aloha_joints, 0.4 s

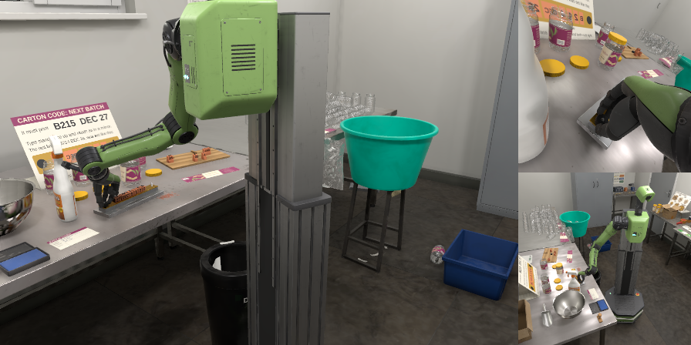R joints -12 36 93 -102 136, 281 -502 46, 10 -17 -98, -67 -74 6, 17, tips 15 30 124, 25 61 126, 6 62 125, -10 42 56. Torso joints 791. Base. Camera 450 919 614, -44 -83 -33, -88 47 -1
[-0.206, 0.633, 1.616, -1.776, 2.380, 0.18, 0.015, 0.030, 0.124, 0.025, 0.061, 0.126, 0.006, 0.062, 0.125, -0.010, 0.042, 0.056, 0.791, 0.000, 0.000, 0.000]

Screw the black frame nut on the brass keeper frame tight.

[-0.207, 0.636, 1.616, -1.779, 2.390, 0.02, 0.017, 0.044, 0.121, 0.023, 0.055, 0.124, 0.006, 0.057, 0.123, -0.010, 0.043, 0.056, 0.791, 0.000, 0.000, 0.000]
